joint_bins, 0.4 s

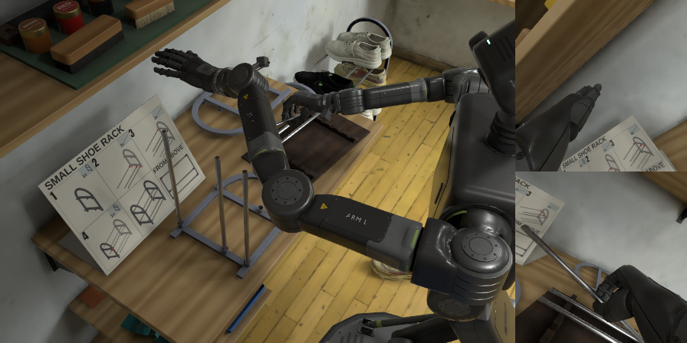R joints -1 61 -18 107 2 -36 77, 492 -412 122, 47 6 -88, 85 -32 43, 5, tips 15 36 124, 21 56 125, 4 55 125, -12 53 122, -27 52 109. L joints 85 -7 -73 55 20 -52 57, 686 -150 388, 54 -15 -83, -80 24 -56, 30, tips 55 -104 75, 27 -144 96, 5 -154 102, -18 -145 98, -39 -120 89. Torso joints 380. Base. Camera 195 765 1170, 22 -65 -73, -95 -32 0

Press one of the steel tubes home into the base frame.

179 109 108 114 180 132 120 0 128 128 128 128 128 128 128 128 128 128 128 128 128 128 128 128 128 128 128 128 128 128 80 128 128 128 128 128 128 128 128 128 128 128 128 128 128 128 128 128 128 128
